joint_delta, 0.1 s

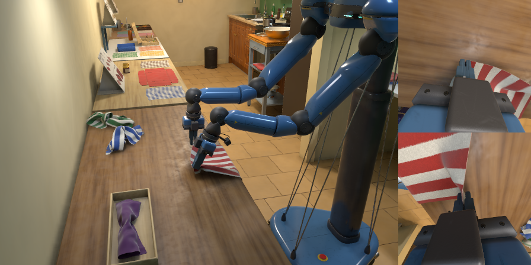R joints -7 41 56 0 -94 -82, 668 -139 847, 4 0 -100, 100 -1 4, 6. L joints -13 31 71 -6 -77 13, 699 95 858, 43 0 -90, 0 -100 0, 2. Torso joints 658. Base. Camera 908 1230 1540, -18 -89 -42, -98 20 -2

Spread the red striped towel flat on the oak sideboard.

R500501498500501500494 L500501498500501501498 B528500500
